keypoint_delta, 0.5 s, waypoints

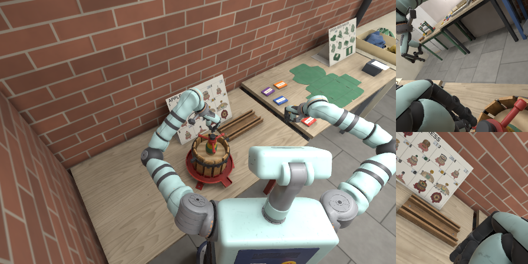R 446 760 723, 0 100 0, -33 0 94, 0, tips 18 37 68, 14 40 105, 5 37 63. L 88 761 657, 0 100 0, -100 0 -3, 0, tips 12 -42 101, 20 -40 105, 3 -40 104. Base. Camera 1092, 2 76 65, 100 -3 0

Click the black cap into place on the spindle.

R499500500501500499501500499t501501500i500501500m500500500 L392494516433499451568500549t498553501i502451499m500451501 B500500500
